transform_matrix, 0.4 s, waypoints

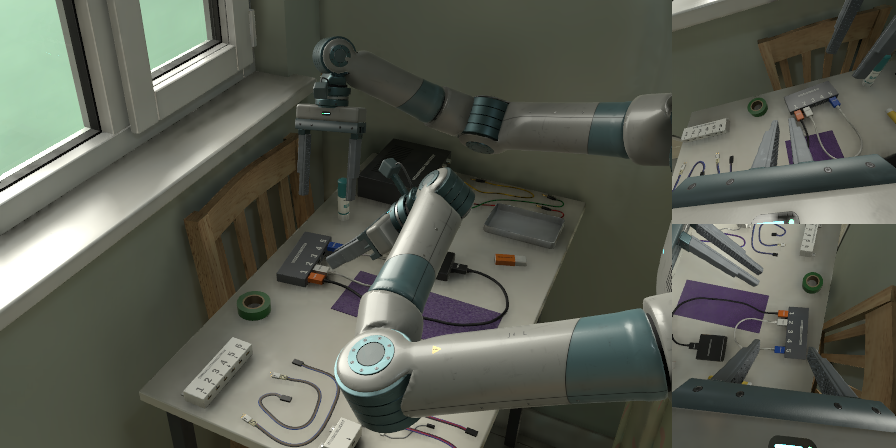R 713 -251 939, -4 40 -92, 99 -11 -10, 88. L 642 -84 914, 70 -16 -69, -28 -96 -6, 18. Camera 359 906 1683, 23 -79 -56, -96 -27 -1
right matrix: 0.141 0.989 -0.044 0.713 0.910 -0.112 0.399 -0.251 0.390 -0.096 -0.916 0.939; gripper: 0.088
left matrix: 0.655 -0.278 0.703 0.642 -0.236 -0.959 -0.159 -0.084 0.718 -0.062 -0.694 0.914; gripper: 0.018

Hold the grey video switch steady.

right matrix: 0.073 0.997 0.020 0.739 0.934 -0.076 0.349 -0.217 0.350 -0.007 -0.937 0.869
left matrix: 0.588 -0.321 0.742 0.631 -0.201 -0.947 -0.250 -0.119 0.784 -0.002 -0.621 0.876
